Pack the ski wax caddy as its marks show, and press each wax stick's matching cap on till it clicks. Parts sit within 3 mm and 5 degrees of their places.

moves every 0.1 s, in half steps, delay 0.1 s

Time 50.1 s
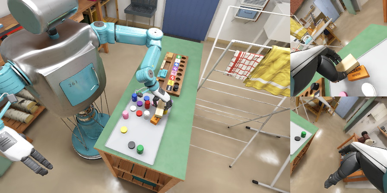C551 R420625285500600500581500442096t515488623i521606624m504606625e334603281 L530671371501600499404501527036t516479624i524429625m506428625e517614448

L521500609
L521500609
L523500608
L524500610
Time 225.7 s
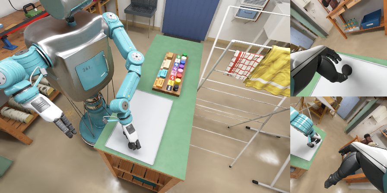C551 R429625313500600500582500442096t515488623i521606624m504606625e343603310 L490688322500600500438500579048t515485624i523422625m506422625e490630413

L500512500
L500524500
L500534500
L500534500t500497500i500503500m500502500
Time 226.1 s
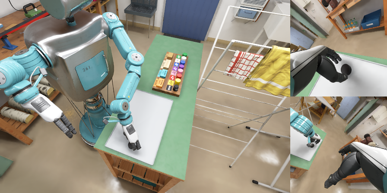C551 R429625313500600500582500442096t515488623i521606624m504606625e343603310 L490690322500600500438500579048t515485624i523422625m506422625e490631413

L500528500t500495500i500505500m500504500
L500520500t500495500
L500510500t500495500i500505500m501504500
L500504500t500496500i500505500m501504500
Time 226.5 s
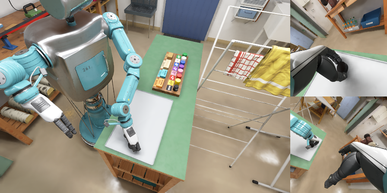C551 R429625313500600500582500442096t515488623i521606624m504606625e343603310 L490696322500600500438500579040t515481624i523426625m506425625e487634413

Lt500496500i500505500m500504500
Lt500501500i501500500m500504500
Li500499500m500504501
Lm500504500
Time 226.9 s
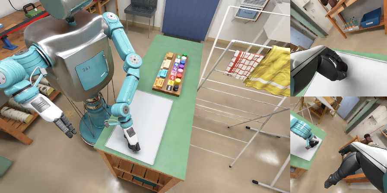C551 R429625313500600500582500442096t515488623i521606624m504606625e343603310 L490697322500600500438500579035t515479625i524429626m506429625e487634413

Lt501492499i499504499m500501499
Lt501481496i499509498m500505497
Lt501480496i499510498
L500490500t501479495i499511498m499509497
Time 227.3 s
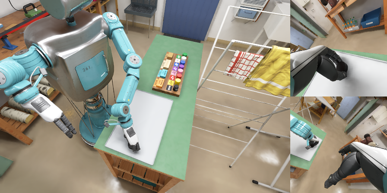C551 R429625313500600500582500442096t515488623i521606624m504606625e343603310 L490697322500600500438500579032t515478624i524430625m507431625e487634413

L500474500t502477493i499513497m499511496
L506450506t503475492i498514496
L517428520t503474492i498515496m500512496e548464518
L530422539500498500500e566460533
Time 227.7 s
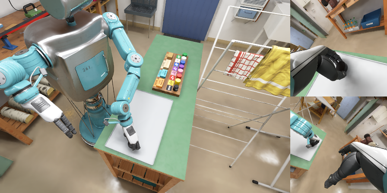C551 R429625313500600500582500442096t515488623i521606624m504606625e343603310 L491689323500600500438500579031t515476624i524430625m506431625e493630415

L543430560500496500500t503473492i498516496m500513496
L555448577501494502500t504469489i498518495m499515495
L562470587503494501500t504465487i498519494m499516494
L566486592t504463486i498520494m499517493e566494586
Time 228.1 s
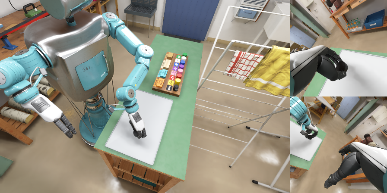C551 R429625313500600500582500442096t515488623i521606624m504606625e343603310 L499677334500600499436501577030t515477624i524431625m507432625e505626424

L567498594500496500500t504464486e560496592
L569502593501494502500e550496593
L567502594503494501500
L566500592
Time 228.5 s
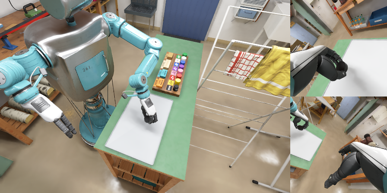C551 R429625313500600500582500442096t515488623i521606624m504606625e343603310 L513675354500600499433500575030t514476624i525431625m506432625e518625443

L566500592500496500500t504470490i497517495m499513495
L566500592500494500500t504474492i497515496m500511496e521490596
L566500592e514486594
L566500592503496501500t503474492e508486594
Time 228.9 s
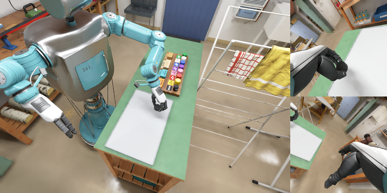C551 R429625313500600500582500442096t515488623i521606624m504606625e343602310 L528675376500600499431500572030t515476624i524430625m506432625e524623469

L566500592501494502500e501488592
L566502592500494500500e496488590
L566500592500494500500e490486585
L566500592501494502500e486484580
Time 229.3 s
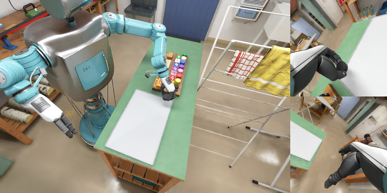C551 R429625313500600500582500442096t515488623i521606624m504606625e343603310 L541675393500600499428500570030t516477624i524430626m507432625e524621484

L566502592500494500500t502472491m499512496e483484575
L566506590
L562512585502496499500t503469489i498518495m499514495
L550518568502496499500t503472491i498516495m500512495
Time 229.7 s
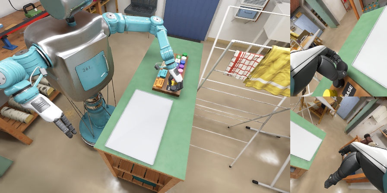C551 R429625313500600500582500442096t515488623i521606624m504606625e343603310 L555676412499600499426500567030t515476624i523430626m506432625e521618500

L531524544500496500500t503469489i498518494m500514494
L516520522500496500500t503466487i498520494m500516494
L504510507t503472491i498516496m499512496
L503502501t502474492i498515496m499511496
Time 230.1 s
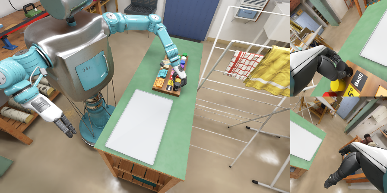C551 R429625313500600500582500442096t515488623i521606624m504606625e343603310 L562680423499600500424500565030t515476624i524431625m507432625e518619506

hold
hold
hold
L497504499
L498506501498500501500
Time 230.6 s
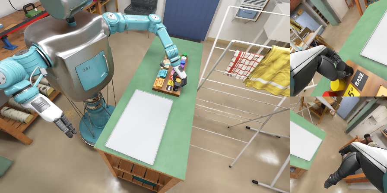C551 R429625313500600500582500442096t515488623i521606624m504606625e343603310 L562680423499600500424500565030t515476624i523430626m506432625e518619506

L498510501
L499512503
L500512500
L500510500
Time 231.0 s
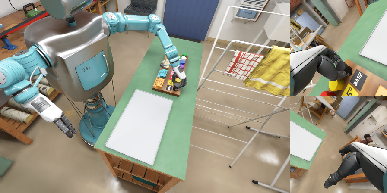C551 R429625313500600500582500442096t515488623i521606624m504606625e343603310 L562682423499600499424500565030t515476624i523430626m506432625e518619506

L500510500
L500512500
L499512498
L499512498
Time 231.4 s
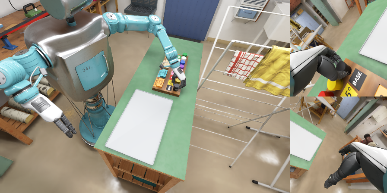C551 R429625313500600500582500442096t515488623i521606624m504606625e343603310 L562684423499600499424500565030t515476624i523430626m506432625e518620506

L498516501t503471490i498517495m500513495
L498520501t504467488i498518494m500515494
L498524501t505463486i498520494m500516494
L498526501i498519494
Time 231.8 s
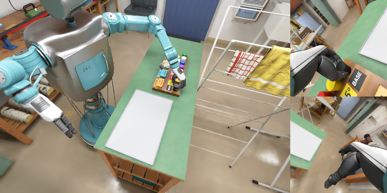C551 R429625313500600500582500442096t515488623i521606624m504606625e343603310 L562685423500600498424501565030t514477624i523431625m506432624e518620506

L502500499500500500500
L500500500
hold
hold
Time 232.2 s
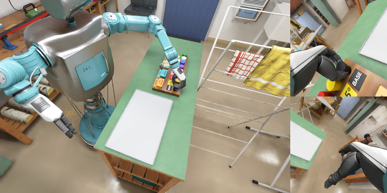C551 R429625313500600500582500442096t515488623i521606624m504606625e343603310 L562685423500600498424501565030t514477624i524432625m506433624e518621506

hold
hold
L497502499501500502500t503473492i498513497m499511496
Lt501492498i499504499m500503499
L498502501t500501500i500499500m500499500
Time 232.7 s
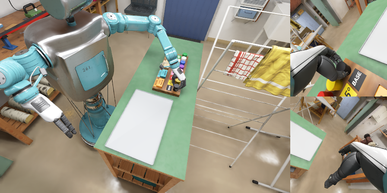C551 R429625313500600500582500442096t515488623i521606624m504606625e343603310 L562685423499600499424500565030t514477624i524431625m506432625e518621506

Lt500501500i500499500
Lt500502500i500498500m500499500
Lt500502500i500498500m500498500
L500500500t501506500i500494500m500494500
Lt501505500i500494500m500492500
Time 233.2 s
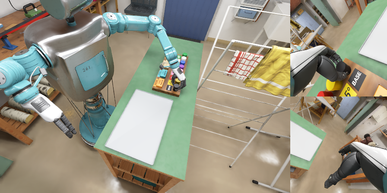C551 R429625313500600500582500442096t515488623i521606624m504606625e343603310 L562685423499600499424500565037t513480624i524428625m506429625e518621506

Lt501503500i500496500m500495500
Li500498500m500497500
L500486500t501501500i500498500m500498500
L500470500
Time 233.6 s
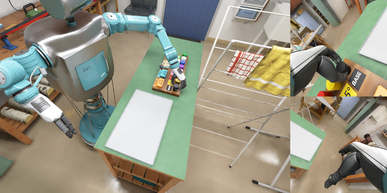C551 R429625313500600500582500442096t515488623i521606624m504606625e343603310 L562685423499600499424500565046t514484624i524423625m506423625e518620506

L498446501
L491428503t500502500i500497500m500498500
L472420509t500508500i500492500m500492500
L453424516t500513500i500487500m500487500
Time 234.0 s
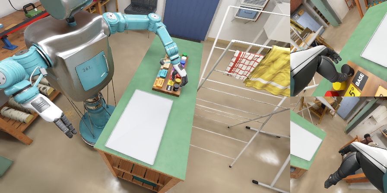C551 R429625313500600500582500442096t515488623i521606624m504606625e343603310 L561674423499600499424500565049t515485624i524421625m506421625e517617508

L439436520t500513500i500488500m500488500
L439448520
L453464516
L468476511
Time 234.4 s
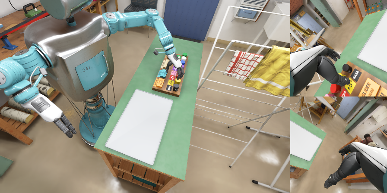C551 R429625313500600500582500442096t515488623i521606624m504606625e343603310 L550660427500600498424501565076t515498624i524408626m506408625e514612515

L485488505
L496496501
hold
hold
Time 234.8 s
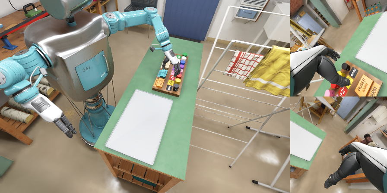C551 R429625313500600500582500442096t515488623i521606624m504606625e343603310 L545657428499600499424500565078t515500624i524407625m506407625e512611517

hold
hold
hold
hold
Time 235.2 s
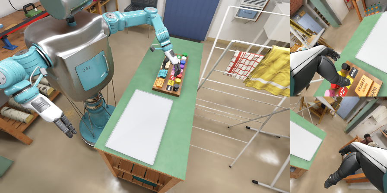C551 R429625313500600500582500442096t515488623i521606624m504606625e343603310 L545657428499600499424500565078t515500624i524407625m506407625e512611517

hold
hold
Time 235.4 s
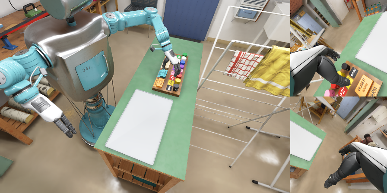C551 R429625313500600500582500442096t515488623i521606624m504606625e343603310 L545657428499600499424500565078t515500624i524407625m506407625e512611517

hold
hold
hold
hold
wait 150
done
